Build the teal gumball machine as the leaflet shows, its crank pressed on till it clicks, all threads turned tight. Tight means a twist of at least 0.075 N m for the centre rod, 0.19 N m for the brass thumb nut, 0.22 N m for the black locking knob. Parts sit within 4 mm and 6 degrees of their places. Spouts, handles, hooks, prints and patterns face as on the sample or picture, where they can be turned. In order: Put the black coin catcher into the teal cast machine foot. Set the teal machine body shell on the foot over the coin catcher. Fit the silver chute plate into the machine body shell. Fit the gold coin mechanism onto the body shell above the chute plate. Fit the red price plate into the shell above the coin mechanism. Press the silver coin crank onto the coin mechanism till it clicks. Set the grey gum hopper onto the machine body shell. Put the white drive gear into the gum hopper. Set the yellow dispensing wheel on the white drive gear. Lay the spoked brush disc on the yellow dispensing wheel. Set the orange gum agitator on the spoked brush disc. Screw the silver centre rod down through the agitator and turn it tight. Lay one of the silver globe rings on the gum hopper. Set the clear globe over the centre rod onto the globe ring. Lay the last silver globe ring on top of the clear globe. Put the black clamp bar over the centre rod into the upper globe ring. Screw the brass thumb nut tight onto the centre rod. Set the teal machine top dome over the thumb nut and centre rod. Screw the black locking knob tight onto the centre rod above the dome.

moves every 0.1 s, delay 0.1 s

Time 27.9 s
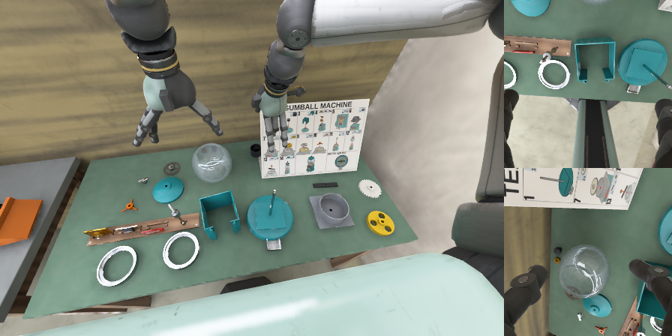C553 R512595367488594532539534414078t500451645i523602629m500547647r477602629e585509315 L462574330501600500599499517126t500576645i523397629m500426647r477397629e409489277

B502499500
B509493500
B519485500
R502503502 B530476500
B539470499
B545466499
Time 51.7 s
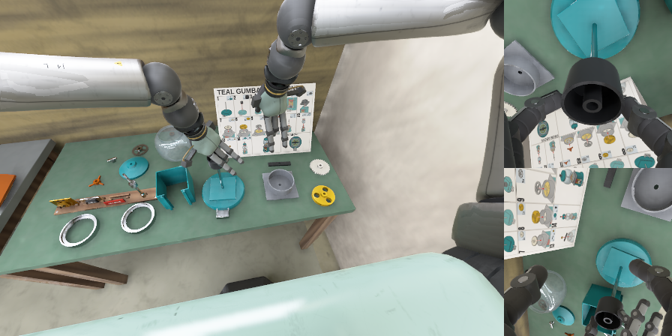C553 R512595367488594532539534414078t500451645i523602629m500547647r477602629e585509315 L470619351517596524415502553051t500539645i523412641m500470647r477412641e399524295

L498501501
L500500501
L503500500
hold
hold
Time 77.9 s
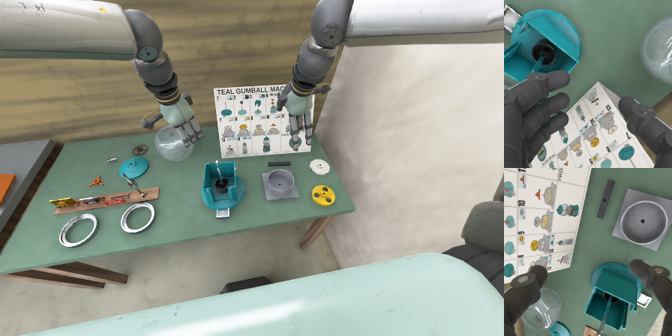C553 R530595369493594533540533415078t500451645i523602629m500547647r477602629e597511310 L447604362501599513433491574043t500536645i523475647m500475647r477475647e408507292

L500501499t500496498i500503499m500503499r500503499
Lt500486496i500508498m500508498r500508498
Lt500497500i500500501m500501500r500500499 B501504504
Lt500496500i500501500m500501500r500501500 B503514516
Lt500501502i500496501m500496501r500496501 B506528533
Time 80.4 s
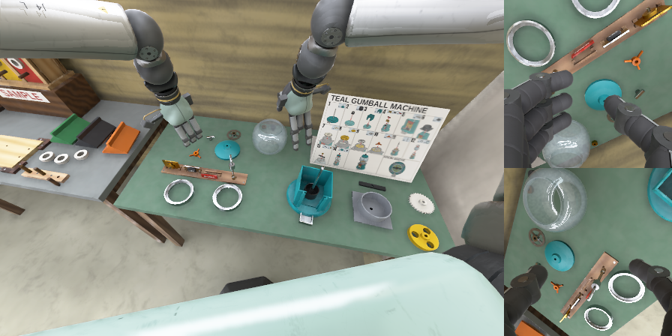C553 R530595369493594533540533415078t500451645i523602629m500547647r477602629e597511310 L447604362501599513434491574030t500525645i523477647m500477646r477477646e408507292

L491525506501511502500e494520508
L488532508501514502500e492526509
L486536509502516502500e492528509
L485538510502517502500e492529508
L485538510502517502500e494530508
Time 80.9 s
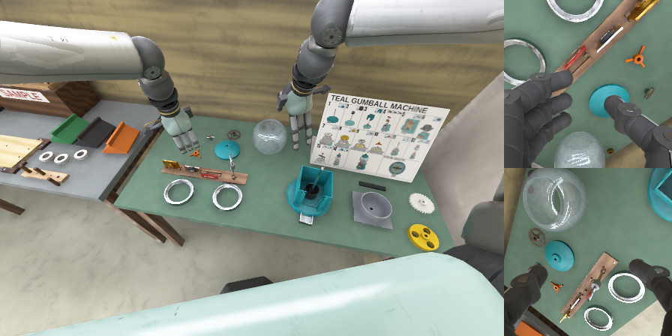C553 R530595369493594533540533415078t500451645i523602629m500547647r477602629e597510310 L441620366501599515454488588030t500525645i523477647m500477646r477477646e405521297

L486539510502518502500e495530507
L486540510502518503500e497531507
L486539511502517503500e498532506
L485540511502518502500e499532505
L485539510502518502500e501527504
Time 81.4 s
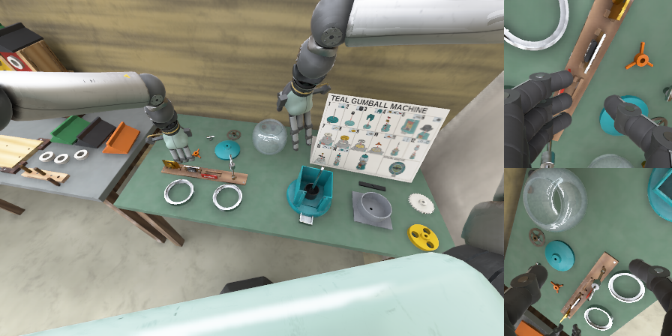C553 R530595369493594533540533415078t500451645i523602629m500547647r477602629e597511310 L433642373502599517487484598030t500525645i523477647m500477646r477477646e403538301

L487536509503517502500e501528503
L489532508502515502500e503528504
L491524506502511502500e503522502
L494517504501507501500e503518502
L496508502501503501500e501511501
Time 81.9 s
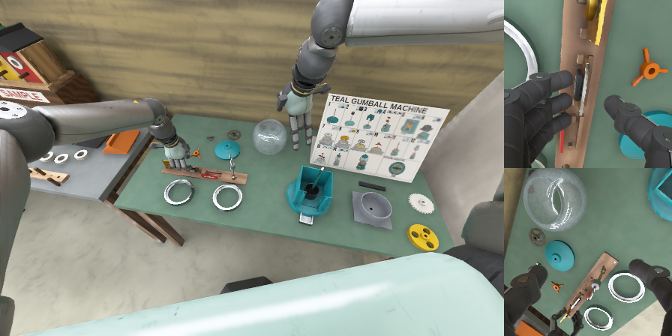C553 R530596369493594533540533415078t500451645i523602629m500547647r477602629e597511310 L426659377503598519514481597030t500525645i523477647m500477646r477477646e405551302

L499502500
hold
hold
L507505497500501499500
L513510495
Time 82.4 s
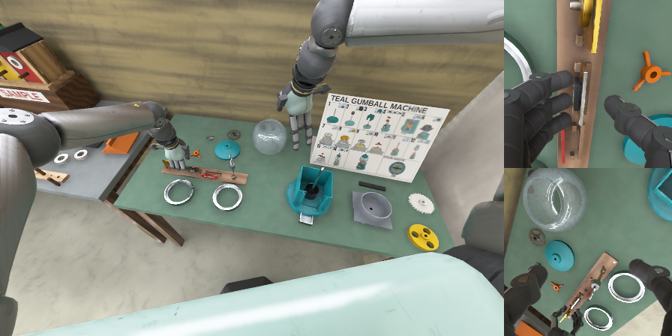C553 R530595369493594533540533415078t500451645i523602629m500547647r477602629e597511310 L426660378503598519516481597030t500525645i523477647m500477646r477477646e405552302

L511516496500501500500
L505520498
L502519499
L501516499
L500509499
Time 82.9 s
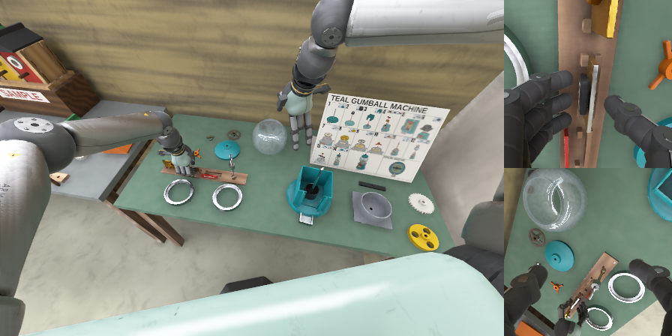C553 R530595369493594533540533415078t500451645i523602629m500547647r477602629e597511310 L430670377504598519517481597030t500525645i523477647m500477646r477477646e408559303

hold
L500500499
hold
Lt500491500i500508501m500508501r500508501
Lt500487500i500514496m500514496r500514496
Lt500487499i500514495m500514495r500514495
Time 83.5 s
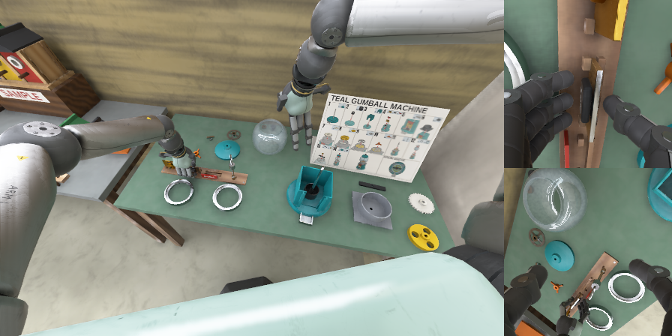C553 R530595369493594533540533415078t500451645i523602629m500547647r477602629e597511310 L430671376504598519517481597019t500520645i523483647m500483647r477483647e408559303

Lt500490500i500514495m500514495r500514495
Lt500491499i500513494m500513494r500513494
Lt500486498i500513494m500513494r500513494
Lt500482495i500513493m500513493r500513493
Lt500479492i500513493m500513493r500512493
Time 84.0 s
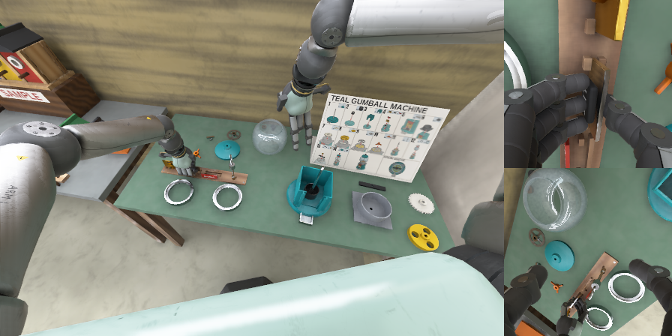C553 R530595369493594533540533415078t500451645i523602629m500547647r477602629e597511310 L430671376504598519517481597007t500517648i523492643m500492643r477495641e408559303

Lt500475488r500512493
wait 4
L500500500
hold
hold
L500491500
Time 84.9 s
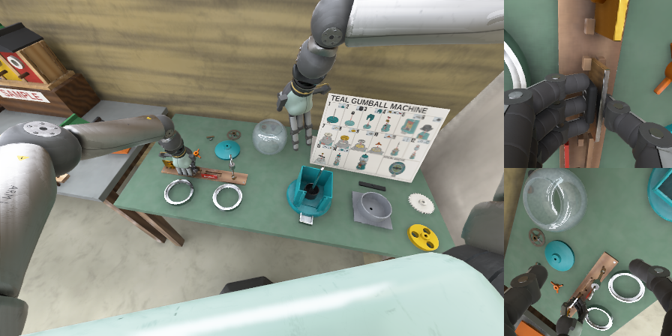C553 R530595369493594533540533415078t500451645i523602629m500547647r477602629e597511310 L430671377504598519517481597007t500516648i523492643m500492642r477496641e408559303

L500482500
L501475499
L503473496
L512468493502499500500t500491496
L522466489505497500500t500486494r500508496
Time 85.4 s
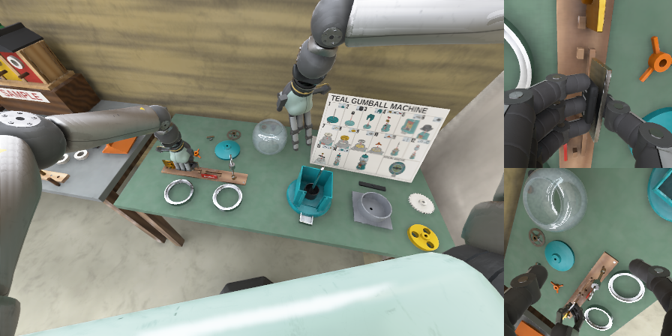C553 R530595369493594533540533415078t500451645i523602629m500547647r477602629e597511310 L431659376504598520517480597007t500516647i523493642m500491642r477498639e403550301

L530466486506496499500t500481490r500507496
L533467485506496499500t500475488i500509495r501504497
L534467485507495500500r501504498e499480498
L535467485507495500500t500475488r501504498e504479500
L535467485507496499500
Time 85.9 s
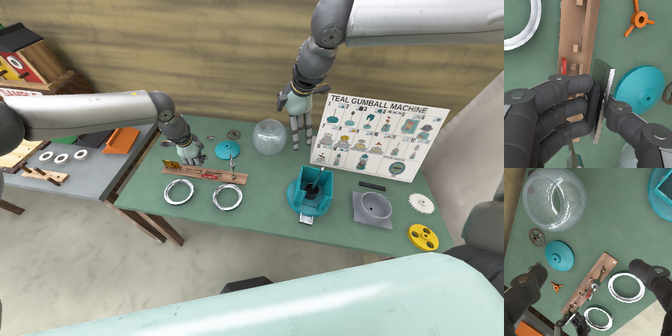C553 R530595369493594533540533415078t500451645i523602629m500547647r477602629e597511310 L448640369502595532509468594007t500517647i523495641m500493642r477499639e400538299

L534468486507496499500
L531470486506496500500
L528474487505496500500
L522480490504497500500
L514487494503498500500
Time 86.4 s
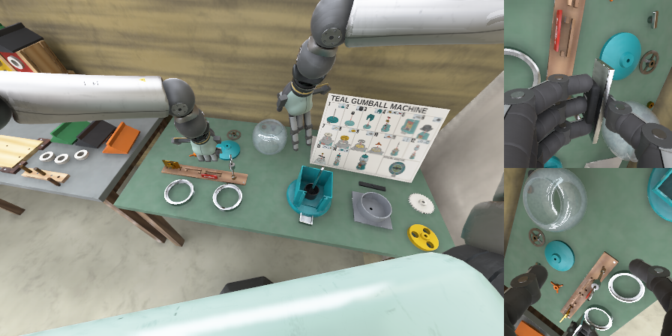C553 R530595369493594533540533415078t500451645i523602629m500547647r477602629e597511310 L466624363500590543501457590007t500517647i523495641m500492642r477498639e406531300

L507493497
hold
hold
hold
hold
B499499499
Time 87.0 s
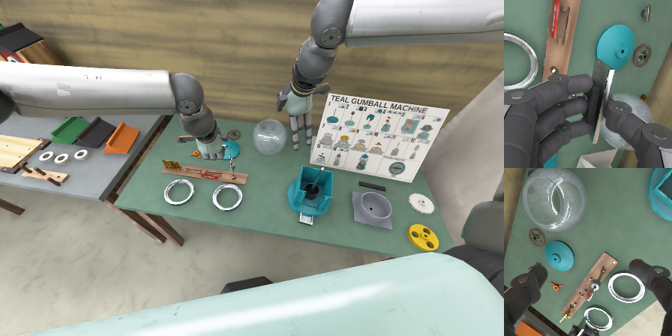C553 R530595369493594533540533415078t500451645i523602629m500547647r477602629e597511310 L468621362500589545500455589007t500517647i523495641m500492642r477498639e407530301

B494495491
B484488476
B473480459
B465474446
B459470439
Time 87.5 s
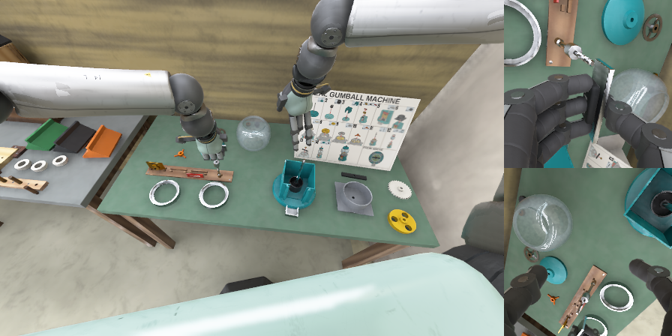C553 R530595368493594533540533415078t500451645i523602629m500547647r477602629e597510310 L468621361500589545500455589007t500517647i523495641m500492642r477498639e407530300

B457469436
B459471439
B465475447
B473480458
B484488474
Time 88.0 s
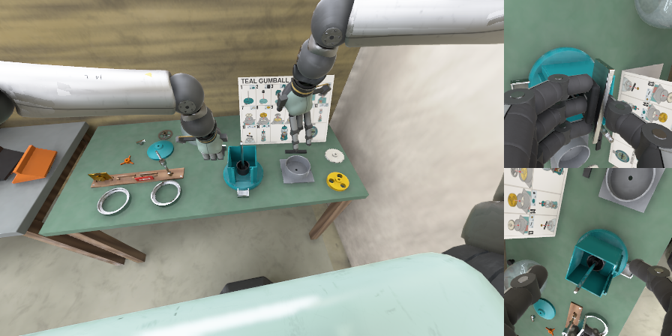C552 R529595369492594533540533415078t500451645i523602629m500547647r477602629e596511311 L468621362499589545500455589007t500517647i523495641m500492642r477498639e406530301

hold
hold
hold
hold
hold
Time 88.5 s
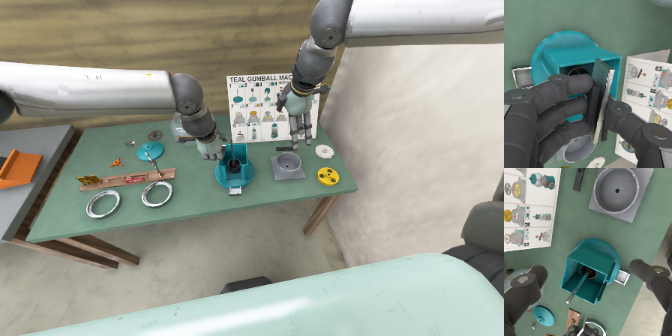C553 R530596369493594533540533415078t500451645i523602629m500547647r477602629e597511310 L468621362500590545500455590007t500517647i523495641m500492642r477498639e407530300

hold
hold
hold
L504505497501500500500
L509511495502499500500
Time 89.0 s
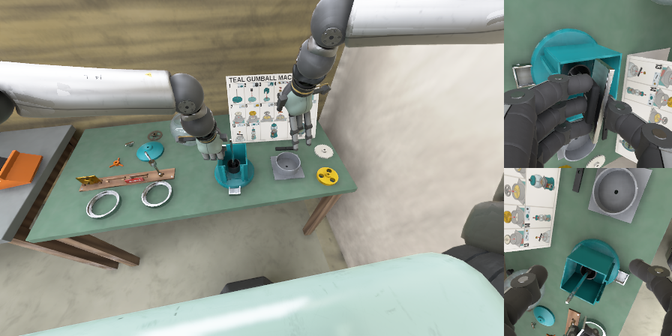C553 R530595369493594533540533415078t500451645i523602629m500547647r477602629e597511310 L469622362500589545500455589007t500517647i523495641m500492642r477498639e407530301

L515517494503498500500
L518521493504497500500
L519523492505497500500
L518522493505498500500
L514517494503499500500
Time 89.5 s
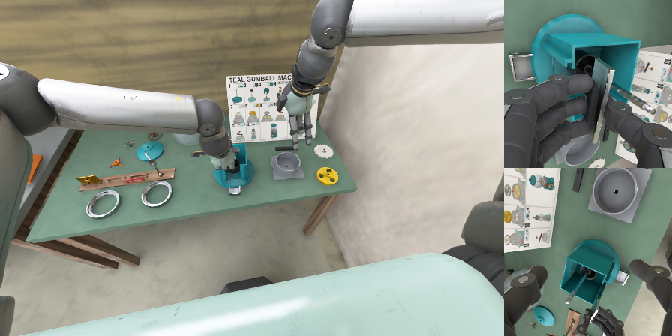C553 R530595369493594533540533415078t500451645i523602629m500547647r477602629e597511310 L478633359497586552496448586007t500517647i523495641m500492642r477498639e416538306

L509511495502499500500
L505506497
hold
hold
hold
L500503500501498501500
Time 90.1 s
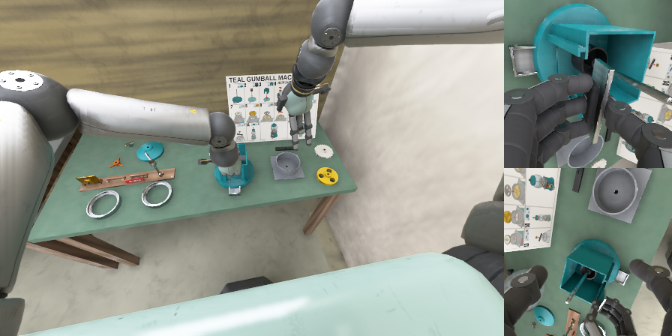C553 R530595369493594533540533415078t500451645i523602629m500547647r477602629e597511310 L481636358497585553496447585007t500517647i523495641m500492642r477498639e419540307

L500506500501497502500
L501509500501496502500
L500509501501496503500
L501508501501496503500
L501507500501496502500
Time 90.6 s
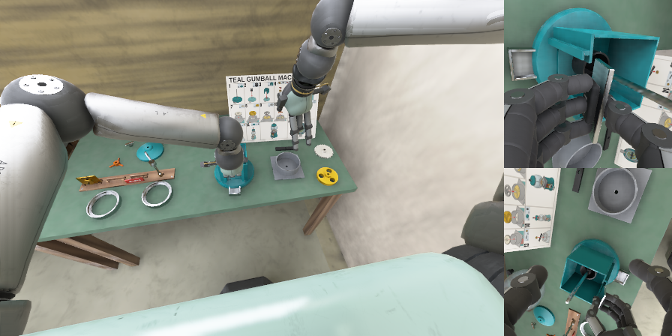C553 R530595369493594533540533415078t500451645i523602629m500547647r477602629e597511310 L481640358490584554493445583007t500517647i523495641m500492642r477498639e426543308

L500506500
L499504499
L500503498
L500503498
L501502498499500501500
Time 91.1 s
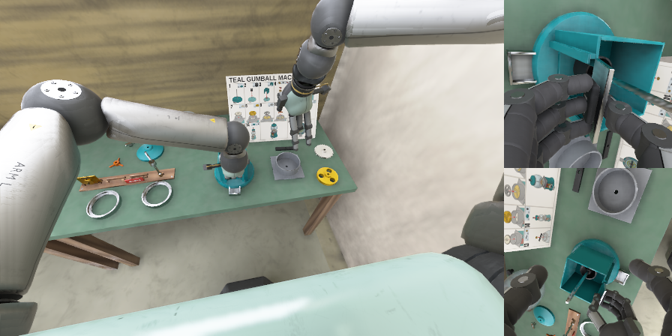C553 R530595369493594533540533415078t500451645i523602629m500547647r477602629e597511310 L481642358488583554491445583007t500517647i523495641m500492642r477498639e428545309

L502501499498500500500
L502500499498500499500
L501500499498500498500
L501500500498500497500
L500501500498499496500
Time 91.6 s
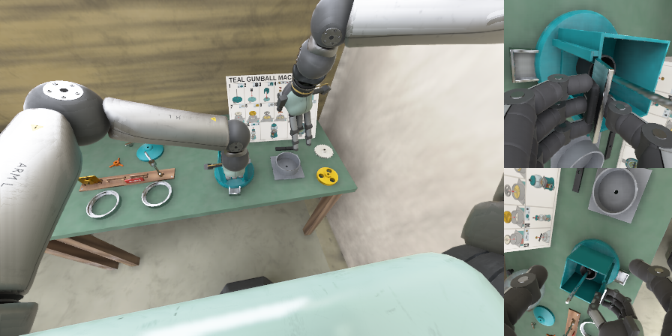C553 R530595369493594533540533415078t500451645i523602629m500547647r477602629e597511310 L482643359489585551490448585007t500517647i523495641m500492642r477498639e427545309

L500501499496498496500
L500501498493497496500
L499501499490499498500
L498501501488501499500
L498502503487501499500
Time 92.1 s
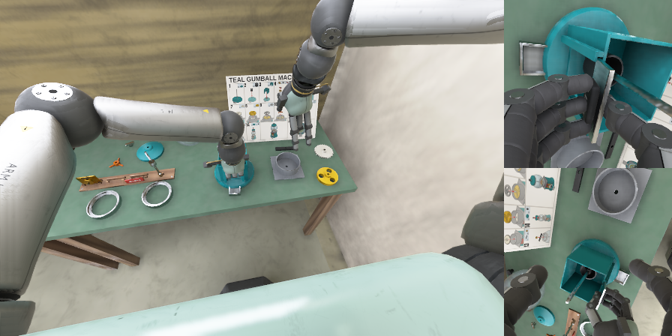C553 R530596369493594533540533415078t500451645i523602629m500547647r477602629e597511310 L482643359492591540485459590007t500517647i523495641m500492642r477498639e425545308

L499502504487500499500
L499501502492500499500e507497501
L499500500
hold
hold
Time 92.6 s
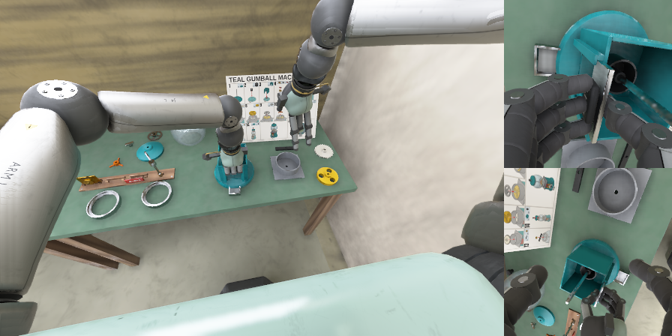C553 R530595369493594533540533415078t500451645i523602629m500547647r477602629e597511310 L481644360494597525484474595007t500517647i523495641m500492642r477498639e427545309

L500507500
L500515500
L500518500
L499518500
L499519499
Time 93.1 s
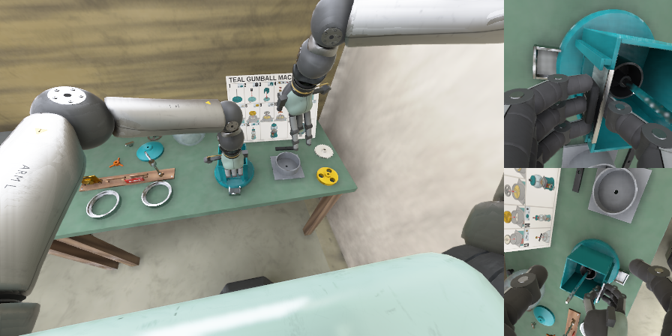C553 R530595369493594533540533415078t500451645i523602629m500547647r477602629e597511310 L481650360494597525484474595007t500517647i523494641m500492642r477498639e429549309

L500520500
L500520500
L500519500
L499519499
L500519499
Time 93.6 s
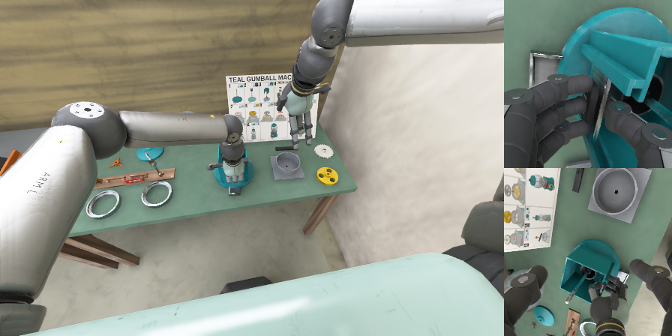C553 R530595369493594533540533415078t500451645i523602629m500547647r477602629e597511310 L481660360494596526484474595007t500517647i523494641m500492642r477498639e430556309

L500517499
L500515499
L500509500
hold
hold
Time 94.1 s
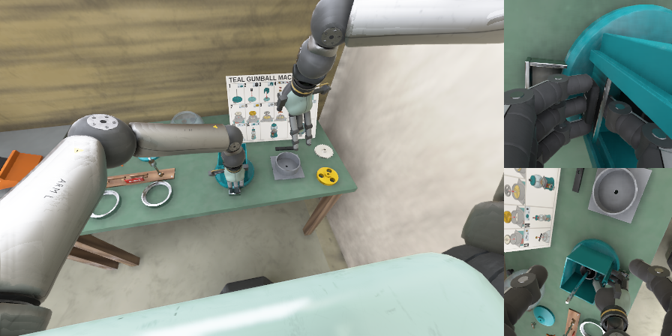C553 R530595369493594533540533415078t500451645i523602629m500547647r477602629e597511310 L481668360494596526485474595007t500517647i523494641m500492642r477498639e432560309

hold
L499501499
L499502499
L500504499
L500504499
L500504499
